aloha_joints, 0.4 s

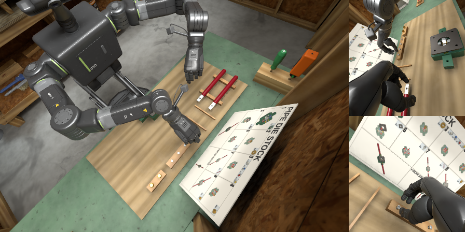R joints 107 10 -94 67 62 -69 63, 688 -6 77, 4 0 -100, 100 0 4, 15, tips 15 32 125, 24 62 126, 6 62 125, -10 40 66, -21 39 59. L joints 97 55 -68 100 100 -73 -15, 528 197 130, 0 0 -100, -50 87 0, 19, tips 15 -23 124, 15 -71 126, 6 -43 74, -10 -40 66, -22 -39 60. Torso joints 166. Base. Camera 819 -164 742, -33 25 -91, 76 64 -10
[1.687, 0.953, -1.181, 1.739, 1.748, -1.279, -0.264, 0.20, 0.015, -0.023, 0.124, 0.015, -0.071, 0.126, 0.006, -0.043, 0.074, -0.010, -0.040, 0.066, -0.022, -0.039, 0.060, 1.867, 0.180, -1.640, 1.164, 1.089, -1.206, 1.095, 0.16, 0.015, 0.032, 0.125, 0.024, 0.062, 0.126, 0.006, 0.062, 0.125, -0.010, 0.040, 0.066, -0.021, 0.039, 0.059, 0.166, 0.000, 0.000, 0.000]

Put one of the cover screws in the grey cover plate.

[1.687, 0.954, -1.181, 1.739, 1.748, -1.279, -0.263, 0.20, 0.015, -0.023, 0.124, 0.015, -0.071, 0.126, 0.006, -0.044, 0.074, -0.010, -0.040, 0.066, -0.021, -0.039, 0.060, 1.817, 0.181, -1.660, 1.169, 1.045, -1.174, 1.126, 0.15, 0.015, 0.032, 0.125, 0.024, 0.061, 0.126, 0.006, 0.062, 0.125, -0.010, 0.040, 0.066, -0.021, 0.039, 0.059, 0.166, 0.000, 0.000, 0.000]
